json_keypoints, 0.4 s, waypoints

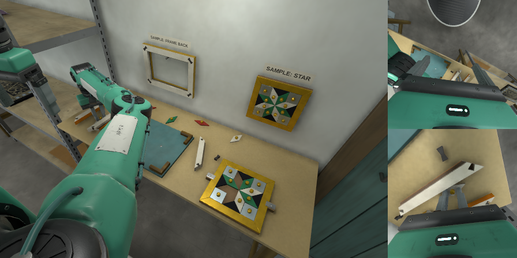R 665 161 759, 0 0 -100, -76 65 0, 22. L 356 51 1059, 0 0 -100, 0 100 0, 110. Camera 83 -368 1325, 72 12 -68, 20 -98 4
{"right": {"points": [665.1, 160.4, 878.8, 680.6, 147.0, 758.7, 648.9, 174.2, 758.8]}, "left": {"points": [356.0, 50.9, 1179.5, 355.7, 115.9, 1059.5, 355.7, -14.1, 1059.5]}}

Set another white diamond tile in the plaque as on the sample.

{"right": {"points": [665.1, 160.9, 878.8, 672.2, 153.9, 758.8, 657.2, 167.0, 758.9]}, "left": {"points": [355.8, 51.0, 1179.5, 355.7, 116.1, 1059.5, 355.7, -13.9, 1059.4]}}
